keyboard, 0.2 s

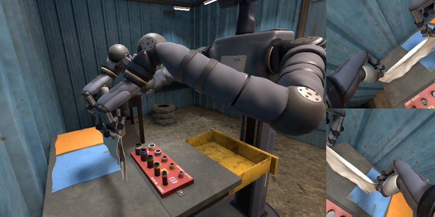R -231 181 561, -1 100 -2, -78 -2 -63, 0, tips 15 30 124, 24 43 123, 7 43 124, -10 43 56, -22 42 51. L -129 180 407, -2 100 5, 93 0 35, 0, tips 12 -44 124, 25 -49 125, 6 -57 125, -10 -43 56, -22 -42 51. Base. Camera 1207, -2 29 96, 100 5 0

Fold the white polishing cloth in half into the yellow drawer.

R> a2 f1 s1 L> a2 f1 s1 B -23 0 0.0
